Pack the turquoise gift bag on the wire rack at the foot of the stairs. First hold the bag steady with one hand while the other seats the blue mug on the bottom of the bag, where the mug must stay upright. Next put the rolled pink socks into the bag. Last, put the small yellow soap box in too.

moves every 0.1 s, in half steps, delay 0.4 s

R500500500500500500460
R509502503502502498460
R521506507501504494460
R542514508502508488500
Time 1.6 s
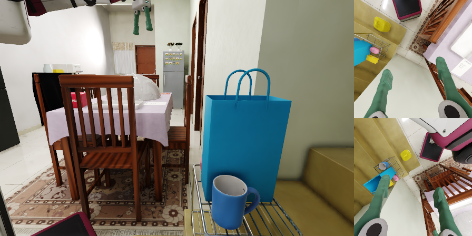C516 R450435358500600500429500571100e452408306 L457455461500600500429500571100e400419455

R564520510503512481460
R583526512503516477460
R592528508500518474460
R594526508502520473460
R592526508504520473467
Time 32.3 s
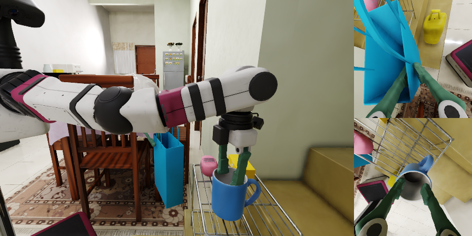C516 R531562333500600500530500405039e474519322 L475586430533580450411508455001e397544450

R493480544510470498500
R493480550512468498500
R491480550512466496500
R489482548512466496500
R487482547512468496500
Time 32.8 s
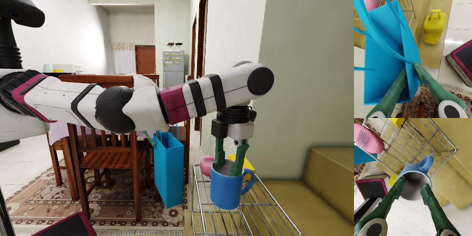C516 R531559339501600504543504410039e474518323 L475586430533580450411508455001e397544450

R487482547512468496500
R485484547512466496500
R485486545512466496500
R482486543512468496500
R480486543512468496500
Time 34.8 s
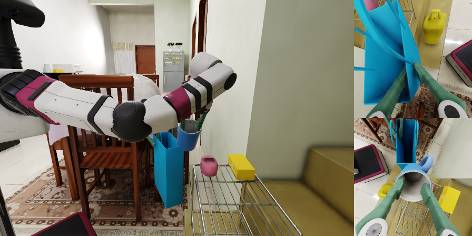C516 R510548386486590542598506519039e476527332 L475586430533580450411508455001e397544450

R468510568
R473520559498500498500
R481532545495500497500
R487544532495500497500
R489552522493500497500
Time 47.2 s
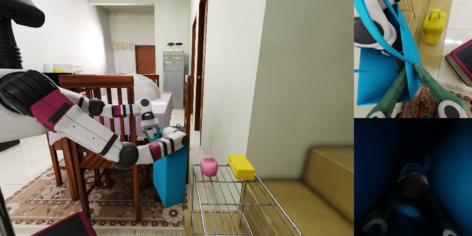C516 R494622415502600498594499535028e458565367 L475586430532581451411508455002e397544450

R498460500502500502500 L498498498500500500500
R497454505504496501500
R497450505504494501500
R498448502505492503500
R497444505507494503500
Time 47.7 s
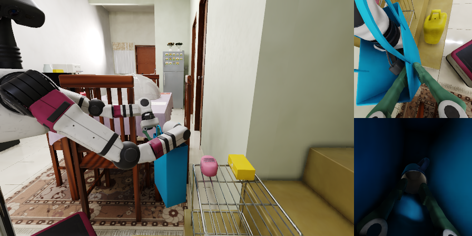C516 R495614415501600501595499532028e460564365 L475586430533580450411509455002e397544450

R497442507509496505500
R497444505513498506500
R497442505517498507500
R498440500522498511500
R501436496524500512500
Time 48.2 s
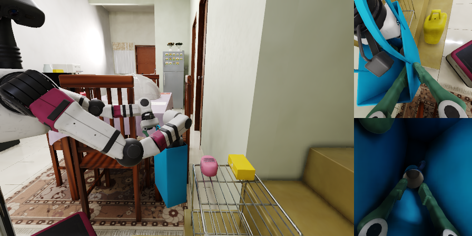C516 R494599416498600507593499538028e464559363 L475586430532581451411508455002e397544450

R505430491524502511500
R506426485520500509500
R510430472515500508500
R516436459511500506540
R527448449507502505540
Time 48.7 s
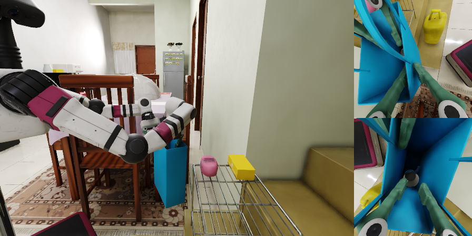C516 R494583416490596525592499539028e470552355 L474586430532581451411508455002e397544450

R540462443502506502540
R555480449495512497540
R569496459489518494540
R576504466482522491538
R576508466478526491500
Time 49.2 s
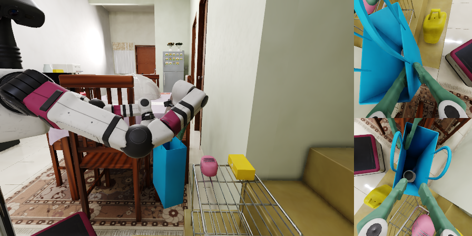C516 R499566406486592536593500537029e475541344 L474586430532581451411508455002e397544450

R569510461474526492500
R564512456473526494500
R553510451473524496500
R541510451473520498500
R528508459478516499500
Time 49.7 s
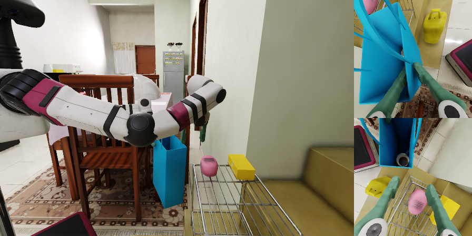C516 R517565396495596527598499522066e478535346 L475586430532581451411508455002e397544449

R516504471484512500500
R508502485490506500500
hold
hold
hold
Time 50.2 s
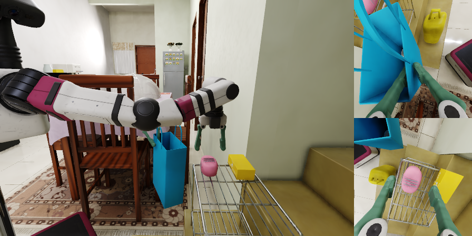C516 R530568384500600505600500502078e480527352 L475586430532581451411508455002e397544449

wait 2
R498498498
hold
R498498500
R498498500
hold
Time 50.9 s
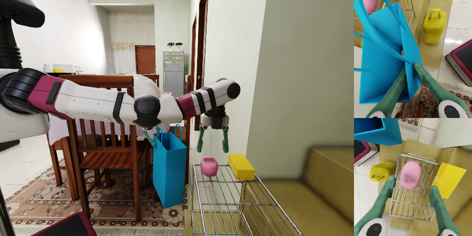C516 R531568382500600500600500499078e480526353 L475586430532581451411508455002e397544450

hold
R496506503
R492514503
R491528505
R489538508500502500500
R491542505
R492544503
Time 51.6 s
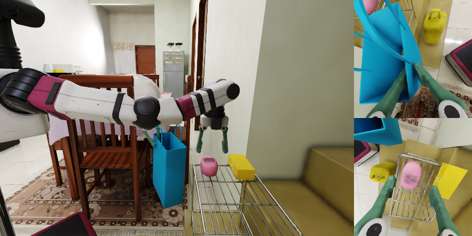C516 R530569382500600500600500499078e480527353 L474586430532581451411508455002e397544450

R494542501
R498534500
R498524500
R498516500
hold
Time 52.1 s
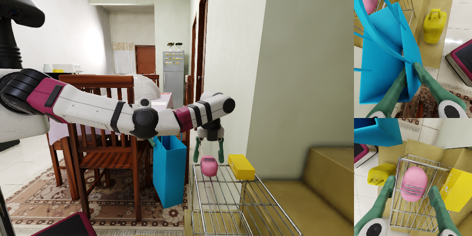C516 R528580384500600500600500499078e478533352 L475586430532581451411508455002e397544450

hold
R500498500500500500465
hold
hold
hold
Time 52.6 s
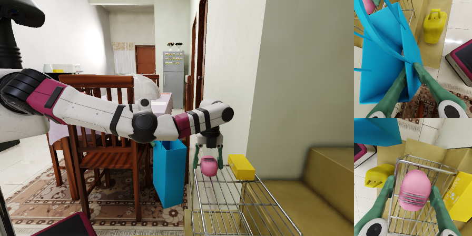C516 R528585384500600500600500499078e477536352 L475586430532581451411508455002e397544450

hold
hold
hold
hold
hold
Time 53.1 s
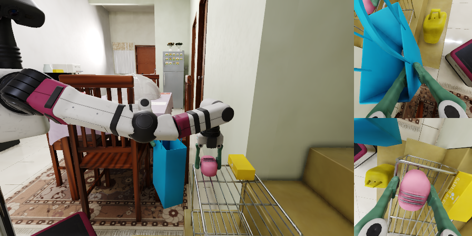C516 R528585384500600500600500499058e478536353 L475586430532581451411508455002e397544450

R498490500
R498478500
R500464500
R498456498
R498462498
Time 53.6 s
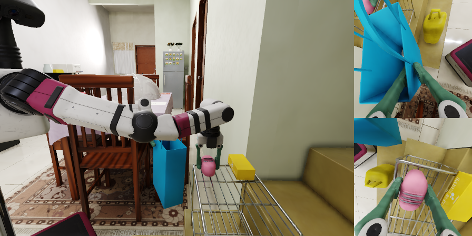C516 R528585384500600500600500499048e478536353 L475586430532581451411508455002e397544450

R500474500
R500486500
hold
hold
R495496505504498499500
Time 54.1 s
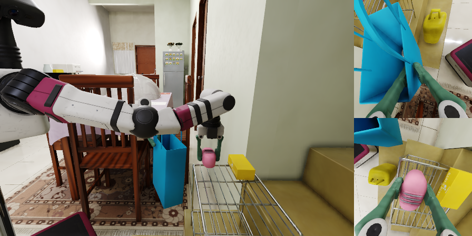C516 R528576384500600500600500498046e478533352 L474586430532581451411508455002e397544450

R487494510510494500500
R480490515517488504500
R472484518523484505500
R467480521527480504500
R459478520527478506500
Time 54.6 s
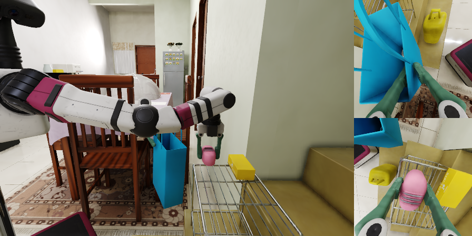C516 R528575385500600502600500500045e479532352 L475586430532581451411508455002e397544450

R452476519528476508500
R450472518528476508500
R446472514526476508500
R442472517524478509500
R446478529518482509500
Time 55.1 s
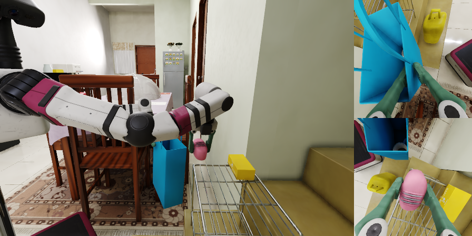C516 R518570390492596526598503520045e477536342 L475586430532581451411508455002e397544450

R450484542511486506500
R456494559505492503500
R464506566
R471518561496500499500
R475528550493500497500
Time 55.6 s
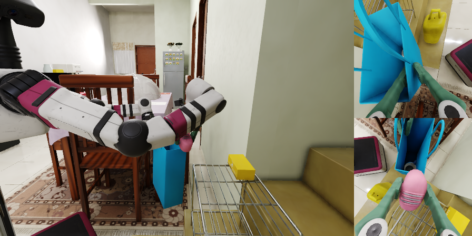C516 R505564396481590540593503537045e475538337 L475586430532581451411508455002e397544450

R481536537493500497500
R486540526495500497500
R489542518496500499500
R492542513496500499500
R493542509495500497500
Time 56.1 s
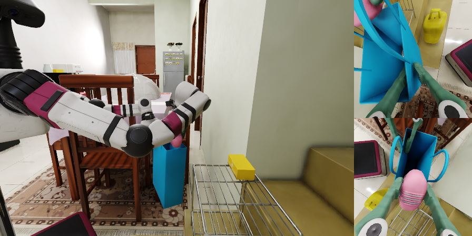C516 R496570413481591537592504539045e474546350 L474586430532581451411508455002e397544450

R493540507495500497500
R495536507493500497500
R495532505489500496500
R495528505487498494500
R497524505485498492500
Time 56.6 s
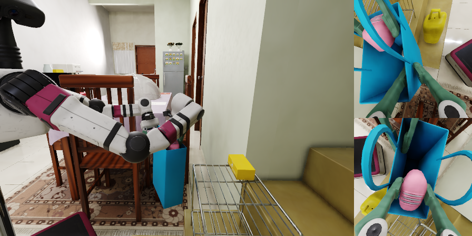C516 R494581416482593533592504539045e471551353 L475586430532581451411508455002e397544449

R498520502485500492500
R496520503485500494500
R496516503489500494500
R496510501491500495500
hold
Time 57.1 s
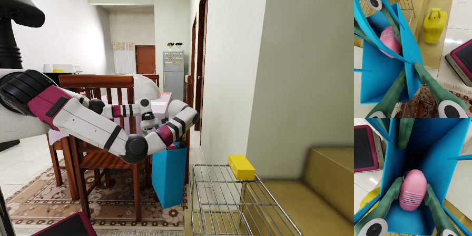C516 R493589417487597522592504539045e468555358 L474586430532581451411508455002e397544450

R500500500498500498500
hold
hold
R498502500
R498510500498500498500
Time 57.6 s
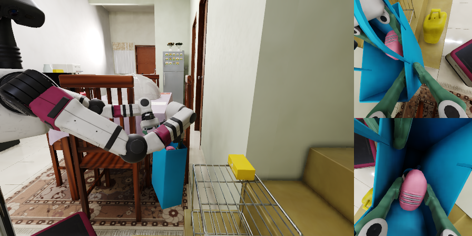C516 R493593418490598515592503539045e467557362 L475586430532581451411508455002e397544449

R498520498495500497500
R500526498495500497500
R500530498493500497500
R498534498493500497500
R498536500493500497500 L500494500
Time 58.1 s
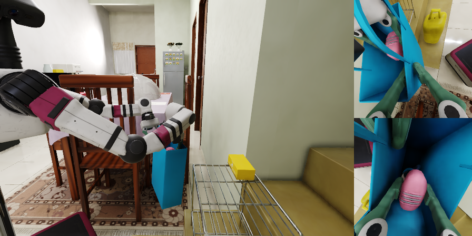C516 R493594418491599514592503539045e466557362 L475586430532581451411508455002e397544449

R498536500493502497500
R498534498
R498534498498502498500
R498536498498504498500
R498534498
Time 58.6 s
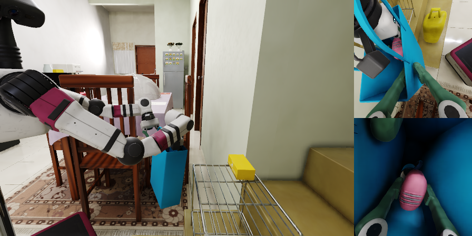C516 R493603418493599508592504539045e464560364 L474586430532582452411508455002e397544449

R498532498500504498500
R498528498
R498526500500502498500
R498524500
R498520498
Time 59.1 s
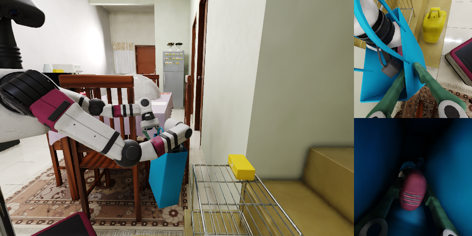C516 R492612417493600506593504537045e461563365 L474586430531582452411508455003e397543449

R499516496
R499512496493500497500
hold
hold
hold
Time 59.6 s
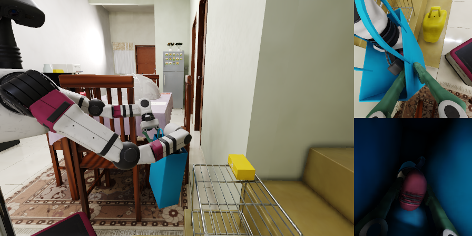C516 R492617418493599508593503536045e460564365 L474587430531582452411508455003e397544449

R498506498493500497515
hold
R498504500
hold
hold
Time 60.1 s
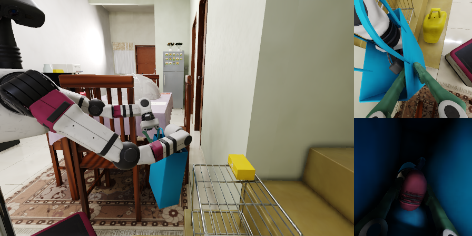C516 R492618417493599508593504535045e460564365 L474587430532581452411508454003e397544450

hold
hold
hold
hold
R502494500
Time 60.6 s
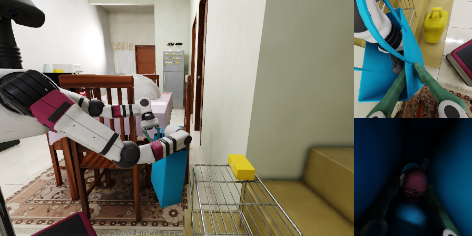C516 R492619417493600505594505535060e460564366 L475586430533581452412509454002e397544449

R504490497499500494500
R505480495499502494500
R505468495499502496468
R504458497502498498500
R502454500502496500500
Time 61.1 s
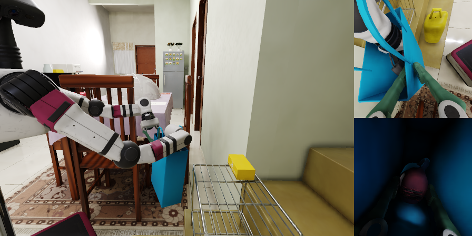C516 R492618417493600505594505535060e460564366 L475586430533581452412509454002e397544449

R500450502504494501500
R500446502507494503500
R498442502509494503500
R499440504511496504500
R499438504513498508500
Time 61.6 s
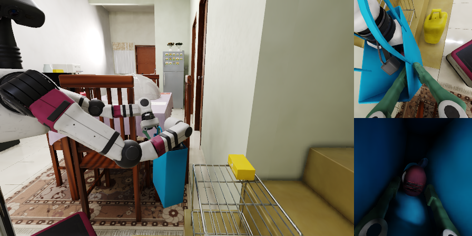C516 R493609416495600505594503535056e461563365 L475586430533581451411509454002e397544450

R500436502518500509500
R504434497522500513500
R507432493526500514500
R510424484524502512500
R512422476520502509500
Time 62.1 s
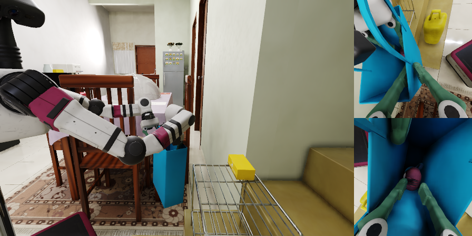C516 R493594417491598515592502539028e466558362 L475586430533581451411508455002e397544450

R517430463513500508500
R525440450509500507540
R538458444506504501540
R551476448503510493540
R565492464498516486540
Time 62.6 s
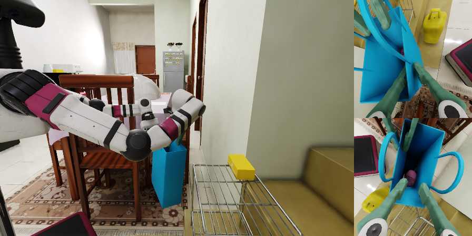C516 R496574413483592534592503539028e472549352 L474586430532581451411508455002e397544450

R576504478495522481540
R582508483490524475540
R586508481490526473533
R585506475490526473500
R584504469488524472500
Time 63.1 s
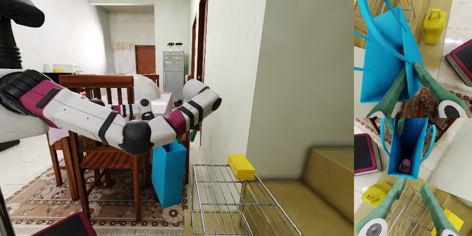C516 R510566401490592538595497531041e475540342 L474586430532581451411508455002e397544450

R584502465486522472500
R583498459484522472500
R576496456484520472500
R568494457484518474500
R551494464487514480500
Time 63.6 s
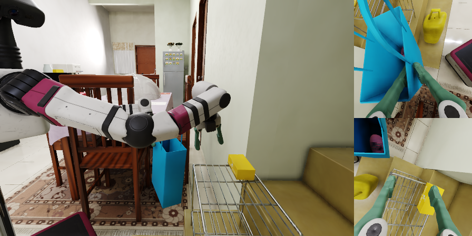C516 R533568394520594528597476511078e477535343 L474586430532581451411508455002e397544450

R533494475492510485500
R514496488
hold
hold
hold
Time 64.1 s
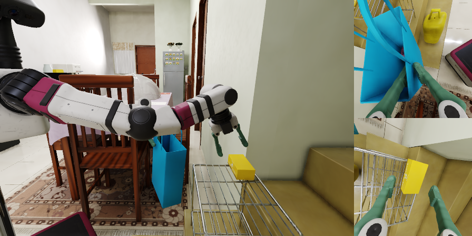C516 R551568384542590511591458500078e478532346 L474586430532581451411508455002e397544450

R502508498502500502500
R506520497505500503500
R510534497507498505500
R514544496509498505500
R518546497507500503500
R518542501504500501500
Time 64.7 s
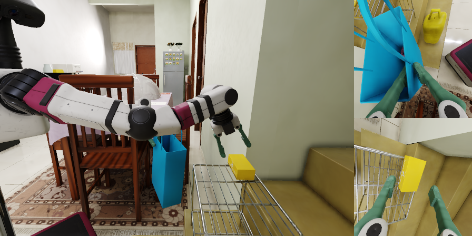C516 R552568382544589510590456499078e478532346 L474586430532581451411508455002e397544450

R515536504
R511530504
R507520503500500500500
R501512504500500502494
R492512503499500504500
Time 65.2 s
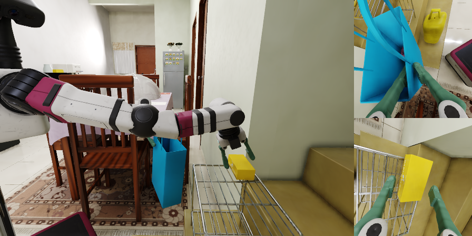C516 R557580382540590516592460497078e479531351 L475586430532581451411508455002e397544450

R482512503499500506500
R470512503498502512500
R460510502496502517500
R456510501497502519500
R455508499497502519500
